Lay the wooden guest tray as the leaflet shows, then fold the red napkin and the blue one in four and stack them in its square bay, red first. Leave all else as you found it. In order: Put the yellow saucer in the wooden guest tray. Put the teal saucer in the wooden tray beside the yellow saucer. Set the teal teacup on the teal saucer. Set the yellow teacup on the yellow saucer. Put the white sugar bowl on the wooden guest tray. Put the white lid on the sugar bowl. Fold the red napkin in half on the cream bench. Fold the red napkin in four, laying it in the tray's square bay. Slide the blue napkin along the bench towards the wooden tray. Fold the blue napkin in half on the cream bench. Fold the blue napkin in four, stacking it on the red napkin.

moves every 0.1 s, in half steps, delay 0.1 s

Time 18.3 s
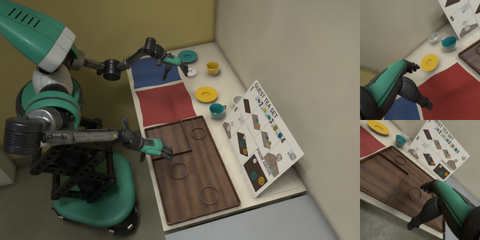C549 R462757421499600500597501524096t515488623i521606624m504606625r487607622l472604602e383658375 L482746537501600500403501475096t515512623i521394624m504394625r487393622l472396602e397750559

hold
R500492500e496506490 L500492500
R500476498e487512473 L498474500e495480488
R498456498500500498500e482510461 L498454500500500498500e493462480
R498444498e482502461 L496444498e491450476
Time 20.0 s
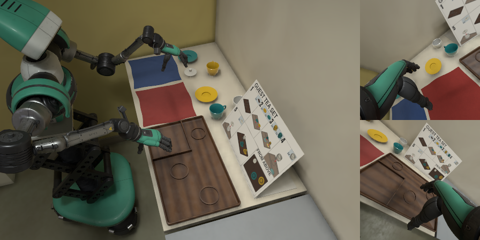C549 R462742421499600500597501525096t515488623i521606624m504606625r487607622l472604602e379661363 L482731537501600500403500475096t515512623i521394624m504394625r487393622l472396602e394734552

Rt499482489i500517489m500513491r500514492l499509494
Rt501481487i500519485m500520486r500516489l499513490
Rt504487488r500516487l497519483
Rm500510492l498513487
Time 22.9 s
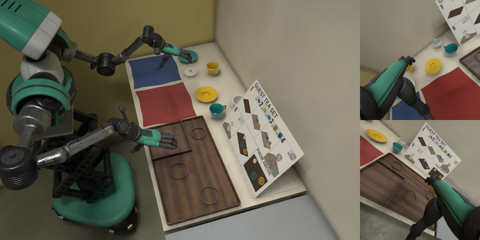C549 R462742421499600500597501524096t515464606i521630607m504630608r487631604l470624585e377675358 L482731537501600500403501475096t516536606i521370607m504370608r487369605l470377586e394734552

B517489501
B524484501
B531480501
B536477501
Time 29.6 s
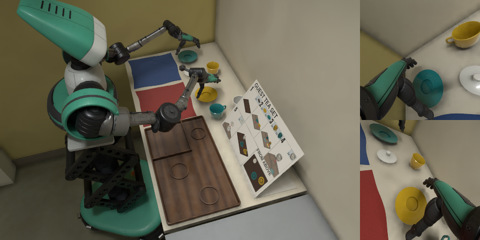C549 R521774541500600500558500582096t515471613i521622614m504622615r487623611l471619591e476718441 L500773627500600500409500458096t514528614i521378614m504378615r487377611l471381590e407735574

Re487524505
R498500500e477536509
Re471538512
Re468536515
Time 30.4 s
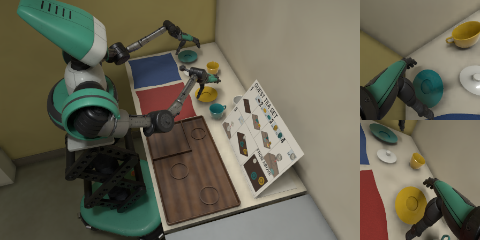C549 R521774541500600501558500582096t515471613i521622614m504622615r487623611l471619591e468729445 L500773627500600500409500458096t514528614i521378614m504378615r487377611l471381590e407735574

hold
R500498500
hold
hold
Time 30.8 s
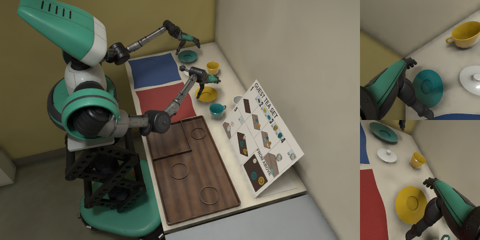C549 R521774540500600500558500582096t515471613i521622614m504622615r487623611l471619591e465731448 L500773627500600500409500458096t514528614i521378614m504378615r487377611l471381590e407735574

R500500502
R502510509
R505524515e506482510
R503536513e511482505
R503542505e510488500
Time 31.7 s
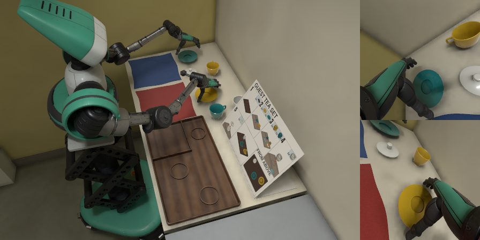C549 R522785543500600500557500582096t515471613i521622614m504622615r487623611l471619591e467727449 L500772627500600500409500458096t514528614i521378614m504378615r487377611l471381590e407735574

R500500500
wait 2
Rt500505503i500495504m500494504r500495504l501496504
Rt500511507i500490508m500488508r500490508l501491508
Rt500512507i500488508m500488508r500489508l501489509
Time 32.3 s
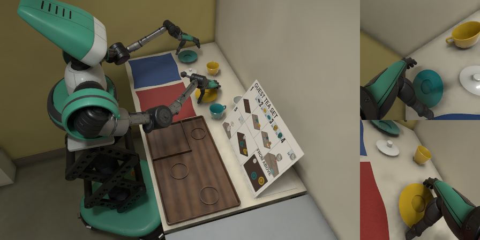C549 R522786543500600500558500582096t515472614i521621615m504621616r487622612l471618591e467727449 L500773627500600500409500458096t514528614i521378614m504378615r487377611l471381590e407735574

Rt500505503i500486507m500488506r500487507l500489508
Rt500495496i500496501m500488503r500486503l500492506
Rt500499498i500492503m500501499r500494502l500496503
Rt500507502i500492503
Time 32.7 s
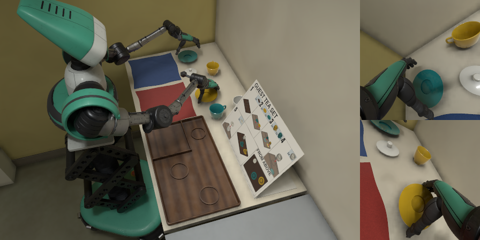C549 R522785543500600501557499582096t515473615i521612621m504606625r487603621l472604603e467727449 L500773627500600500409500458096t514528614i521378614m504378615r487377611l471381590e407735574

Rt500513505i500493503m500504498r500502500
R500488500t500512505m500498500
R500466500t500508503e517488487
R502434500i499489504r500497501e532474476
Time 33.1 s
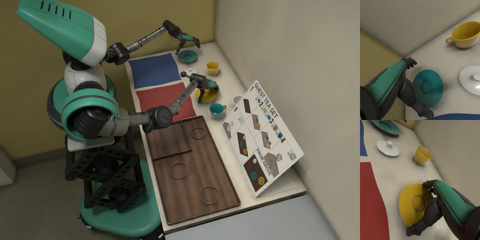C549 R522785542500600500558500582096t516479617i522614621m504610623r487606621l472603603e467727449 L500772627500600500409500458096t514528614i521378614m504378615r487377611l471381590e407735574

R500404498t499505502r500496501e546458469
R498398479500502500500e552452448
R498412446500506500500e552464421
R497444413500510500500e541490400
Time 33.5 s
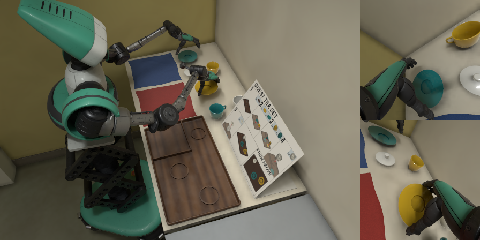C549 R522767540501600500558500581096t516479618i521613621m504609623r487605622l472603603e478719438 L500773627500600500409500458096t514528614i521378614m504378615r487377611l471381590e407735574

R497478395500514502500e520516392
R497502385500516502500t498506502i499491504r501498501e503534392
R497510383500516502500e493532392
R495512382500516500500e489524393
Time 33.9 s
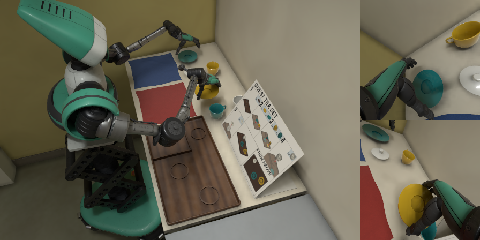C549 R521764519500600501566499575096t516479618i521614621m504609623r487605622l472603603e480724416 L500773627500600500409500458096t514528614i521378614m504378615r487377611l471381590e407735574

R497510385500516500500e485512394
R497512383500514502500
R497510383498514502500
R497512383498516500500
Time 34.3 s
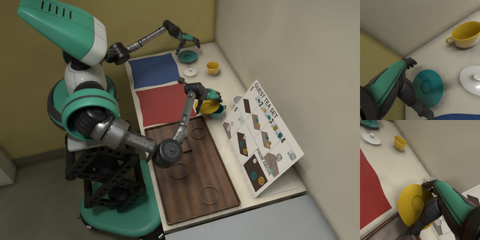C549 R520766496500600501573499568096t515479618i521614621m504609623r487605622l472603603e476726395 L500773627500600500409500458096t514528614i521378614m504378615r487377611l471381590e407735574

R497512385500516500500
R497512383500516500500
R497510383498516500500
R497510385498514500500e456464412
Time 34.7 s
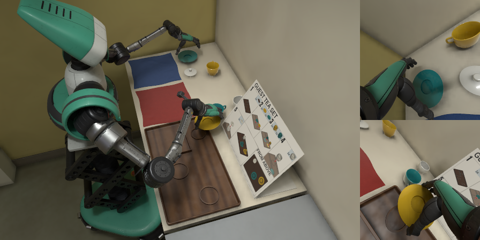C549 R520768476500600501580499560096t515479618i521614621m504609623r487605622l472603603e469724380 L500773627500600500409500458096t514528614i521378614m504378615r487377611l471381590e407735574

R497512387500514502500e453456416
R497512387500516502500e450450421
R495512384500516500500
R495510384498516500500
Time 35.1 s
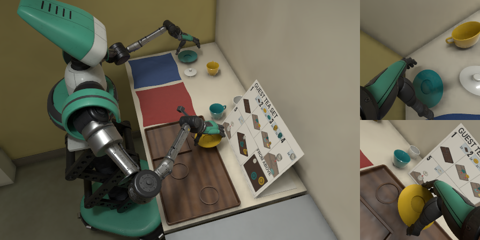C549 R519771453500600501586499552096t515479618i521614621m504609623r487605622l472603603e460716363 L500773627500600500409500458096t514528614i521378614m504378615r487377611l471381590e407735574

R495512384498514502500t498506502i499491503m501498500
R497510387500514500500
R497512387500516500500
R497512387500516500500
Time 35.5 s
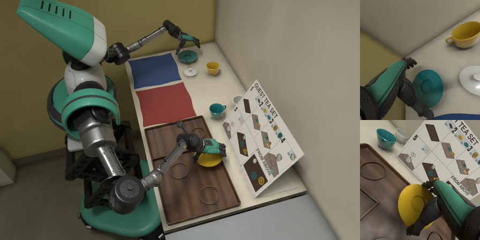C549 R518774429500600500591499542096t515479618i521613621m504609623r487605622l472603603e448703350 L500773627500600500409500458096t514528614i521378614m504378615r487377611l471381590e407735574

R497512387500516502500
R497510387500514502500
R496510390500514502500
R498514409498512500500
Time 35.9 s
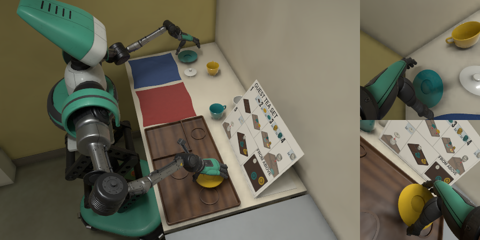C549 R517776406500600501595500532096t515479618i521613621m504609623r487605622l472603603e440689345 L500773627500600500409500458096t514528614i521378614m504378615r487377611l471381590e407735574

R498524442498508500500
R500524473
R500516492t499506502i499493503m500498501
R500504498500502500500
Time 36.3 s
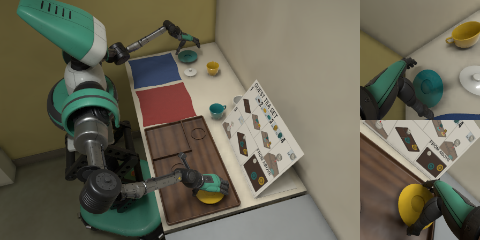C549 R517780393500600500596500526096t515479618i521613621m504609623r487605622l472603603e437684344 L500773627500600500409500458096t514528614i521378614m504378615r487377611l471381590e407735574

hold
hold
hold
R500500500
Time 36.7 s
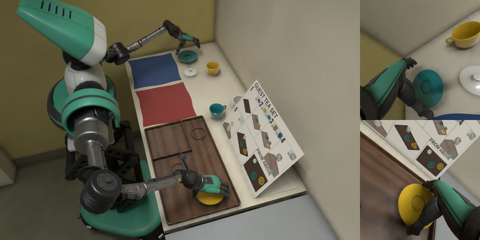C549 R517781393500600500597500526096t515479618i521614621m504610623r487605622l472603603e437685344 L500773627500600500409500458096t514528614i521378614m504378615r487377611l471381590e407735574

R496502499502500500500
R492504498506500501500
R492504498506500499500t500505501r501497501
R494506499504500499500
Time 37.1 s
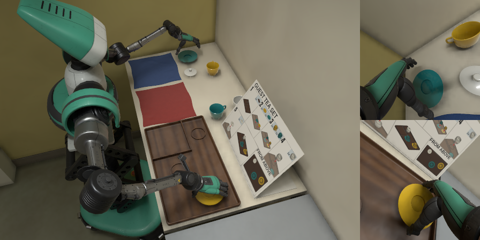C549 R516782393500600503597499526096t515480618i521614621m504610623r487605622l472603603e437684344 L500773627500600500409500458096t514528614i521378614m504378615r487377611l471381590e407735574

R496508499
R498510500
R500510500
R500510502
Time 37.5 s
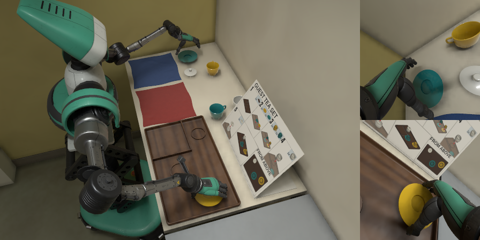C549 R516784393500600504597499526096t515479618i521614620m504609623r488605622l472603603e437685344 L500773627500600500409500458096t514528614i521378614m504378615r487377611l471381590e407735574

R500496500
hold
hold
hold
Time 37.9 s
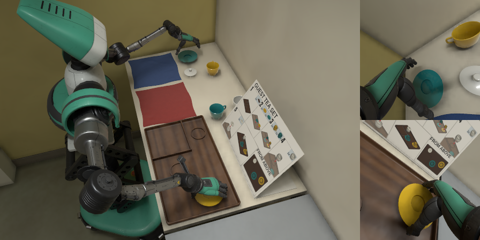C549 R516783392500600504597499526096t516479618i521614621m504610623r488605622l472603603e437685344 L500773627500600500409500458096t514528614i521378614m504378615r487377611l471381590e407735574

hold
hold
Rt502502502i500496502m500499500r500499500 L498514508
Rt501500500i500501500m500500501r500500501 L497532516
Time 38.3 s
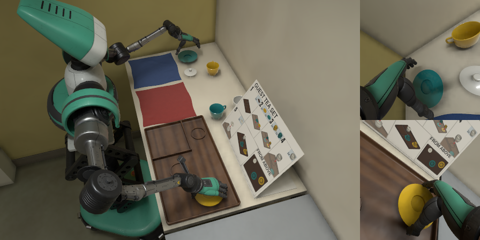C549 R516783392500600504597499526096t516479618i521614621m504610623r488605622l472603603e437685344 L500773627500600500409500458096t514528614i521378614m504378615r487377611l471381590e407735574

Rt497499499m500501499r500501500l500501499 L497544514
R500500502t501498499i500502499m500502499r500502499l500502499 L499546506
Rt500498499i500504497m500502498r500502498l500503498 L500544500
Rt500497498i500506496m500503498r500503498l500503498 L500540500
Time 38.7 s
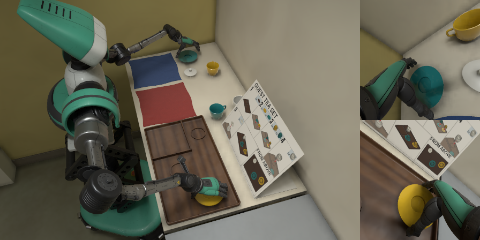C549 R516783393500600504597499526096t517476617i521616620m504612622r487607621l472605602e437685344 L500783629500600500409500458096t514528614i521378614m504378615r487377611l471381590e408735573

Rt498493495i500509492m500507494r501509494l501508494 L500524502
Rt497495496i500507494m500510493r500513492l499514489
Rt500498498i500506494m500508495r500511493
Ri500500499r500507495
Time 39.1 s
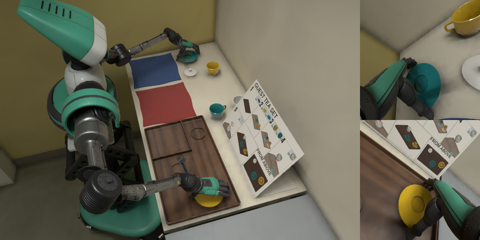C549 R516783393500600504597499526096t514470613i521623614m504620616r488618615l472614595e437685344 L500786630500600500409500458096t514528614i521378614m504378615r487377611l471381590e409736572

Rl499503497
Rt501500500i500498501 Lt501495503i500505504m500505504r500504504l501505505
Rl500502498 Lt501489507i500510508m500511508r500510507l501510509
Lt501489507i500512508m500512508r500511508l501511509
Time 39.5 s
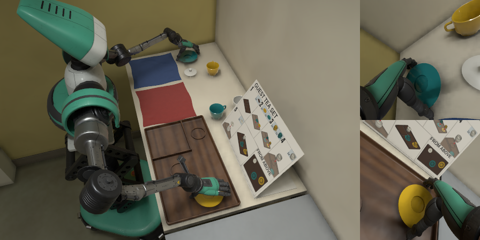C549 R516783393500600504597499526096t515472614i521623613m504622615r488622611l471617592e437685344 L500786630500600500409500458096t515526615i521381616m504380617r487379613l471384593e409736572

Lt500499501i500514507m500513506r500512507l500511508
Lt500506496i500503501m500513503r500512504l500508505
Lt500501498i500508503m500499499r500506502l500504502
Lt500492503i500507503
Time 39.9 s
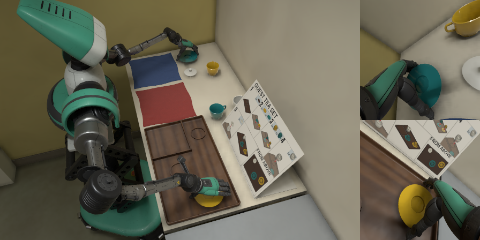C549 R516783393500600504597499526096t515472614i521622614m504622615r488623611l471619591e437685344 L500785630501600500409501458096t515528615i521388621m504394624r487396621l472398603e409736572

Lt500486506i500508503m500496499
R500486500 L498490498i500507502m500501500l500499500
R500468502 L499468496t500492503i499508503r500501501
R507448516 L500444482500502500500i499510504r500504501
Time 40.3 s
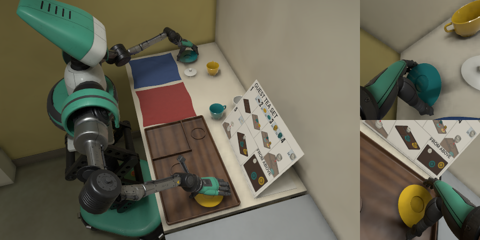C549 R516782393500600504597499526096t515472614i521622614m504622615r488623611l471619591e437684344 L499784629500600500409500458096t516520618i522386620m504390623r487394621l472396603e408736572

R518440541 L498430454500508500500t499496501
R526436565 L495442421500514500500
R532440579500498502500 L494468396500518500500
R535442582498498502500 L493492384498520502500
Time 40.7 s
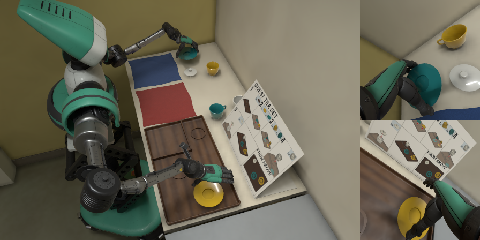C549 R521769404500600504597499526096t515472614i521622614m504622615r488623611l471619591e438686345 L499772616500600501406501465096t516521618i521386620m504391623r487395621l472397603e401739572

R537444584 L493500382498520502500t498494501r501501501
R537442584498500500500 L493500382498520502500
R535442584 L492500379498522500500
R533444581498500500500 L492502379498522500500
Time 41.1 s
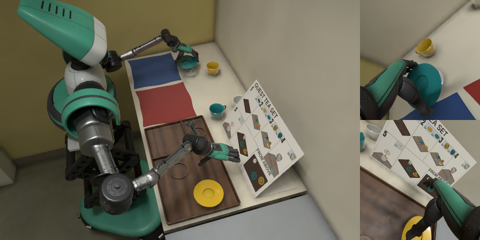C549 R527758419499600502596500526096t515472614i521622614m504622615r488623611l471619591e445696347 L497772595500600500403500476096t515521618i521386620m504391623r488394622l472397603e396743569

R532448577 L492502379498520500500
R528454566498500500500 L493500382500520502500
R522466550 L493500382500520502500
R513478532498500498500 L492500381498520500500
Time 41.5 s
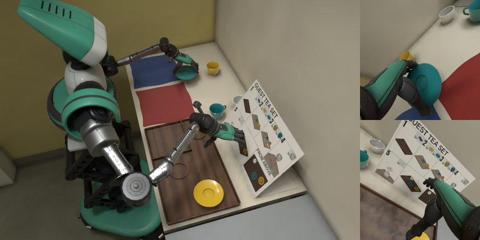C549 R534748434499600501596501526096t515472614i521622614m504622615r488623611l471619591e459709359 L496773568500600501400500492096t515520618i521386620m504391623r488394622l472397603e391748563

R507490516 L492500381498520500500
L492500381498520500500
L493500384500520500500
L491500383500520500500
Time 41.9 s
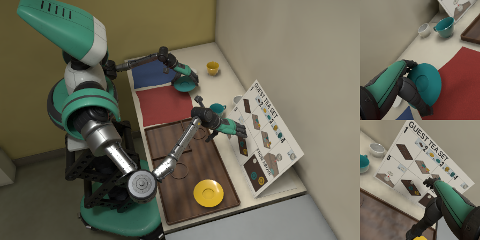C549 R535747436500600500596500527096t515472614i521622614m504622615r488623611l471619591e461710361 L494773545500600500400500506096t515520618i521386620m504391623r488394622l472397603e390751558

L491500383500520502500t498495502i499509503
L493500384498520502500
L493500384498520500500
L491500383498520500500e520518457
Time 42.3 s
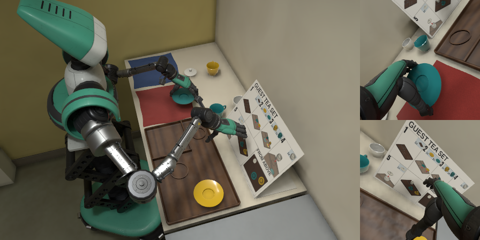C549 R535747436500600500596500527096t515472614i521622614m504622615r488623611l471619591e461710361 L492773521500600500402500519096t515521618i521386620m504391623r488394622l472397603e394754552

L491498383500520500500
L493500384500520500500
L493500384500520500500
L491500383498520500500
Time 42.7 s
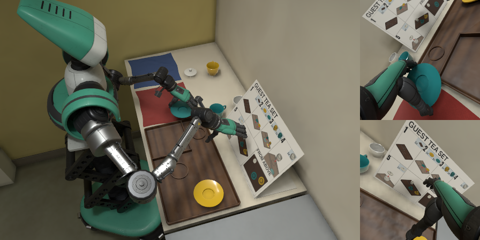C549 R535747436500600500596500527096t515472614i521622614m504622615r488623611l471619591e461710361 L491773498500600500406500533096t515521618i521386620m504391623r488394622l472397603e399757543

L491498383498520500500
L491500383500520500500e547494474
L493500384500520500500e564482496
L493500386500520500500t500494502i499507503e573474502
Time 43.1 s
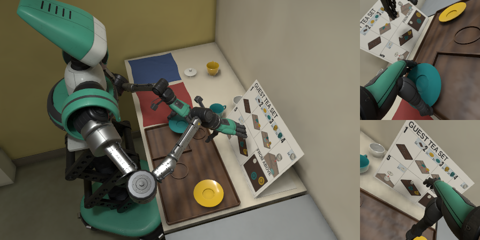C549 R535747436500600500596500527096t515472614i521622614m504622615r488623611l471619591e461710361 L489773474500600501411500546096t515521618i521386620m504391623r488394622l472397603e409756537

L493502386498520500500e562482477
L493500384498520500500e548490449
L491500383498520500500e538492433
L491498383498520500500e538488431
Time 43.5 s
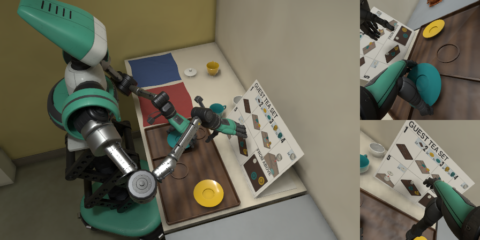C549 R535747436500600500596500527096t515472614i521622614m504622615r488623611l471619591e461710361 L488774453500600501417500556096t515520618i521385620m504391623r488394622l472397603e418753532

L491498383498520500500e553474444
Re502494498 L492502388498518500500e568458460
L494508398498518500500t498495502m501502501e574446469
L497520423498514500500e558452478
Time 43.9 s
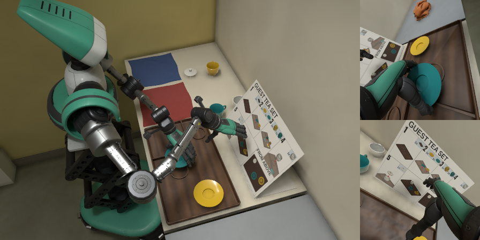C549 R535747436500600500596500527096t515472614i521622614m504622615r488623611l471619591e461709361 L486774428500600501427500568096t515520618i521385620m504391623r488394622l472397603e432746519

L499532457e536468494
L499532485e521482505
L500520498e514488509
Le508492508
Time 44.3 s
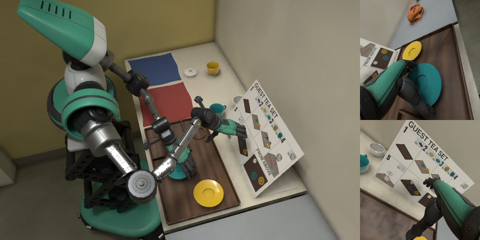C549 R535747436500600500596500527096t515472614i521622614m504622615r488623611l471619591e461709361 L486780422501600500429500571096t515521619i521385620m504391623r488394622l472397603e437741518

hold
hold
hold
L500500500
L500504498e508492500
